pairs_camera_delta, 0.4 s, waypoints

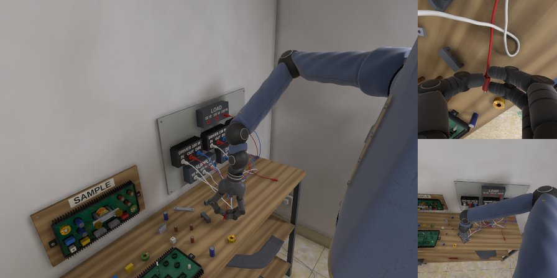R 70 317 1030, -16 92 36, 98 19 -7, 4, tips 0 -15 159, 15 10 160, -15 12 161. Base. Camera 750, -6 -91 -40

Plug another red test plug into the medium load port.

position x=-10 y=-35 z=-79 rotation rx=+0.0 ry=+0.0 rz=-0.3 grip=-4 thumb thumb_x=+0 thumb_y=+7 thumb_z=-3 index index_x=+0 index_y=-5 index_z=-3 middle middle_x=+0 middle_y=-7 middle_z=-4 | base forward=+0 left=+0 turn_left=+0.0
